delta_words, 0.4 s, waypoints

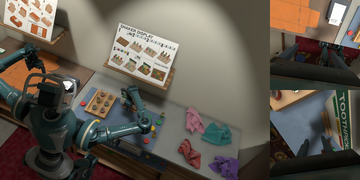R 133 1443 1021, -1 100 0, 49 0 87, 42. L -527 1264 1138, 0 100 0, 92 0 -39, 110. Base. Camera 1566, 9 77 63, 99 -12 0

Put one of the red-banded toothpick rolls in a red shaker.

R right 93 down 5 near 35 cw 10 L right 0 B500500500
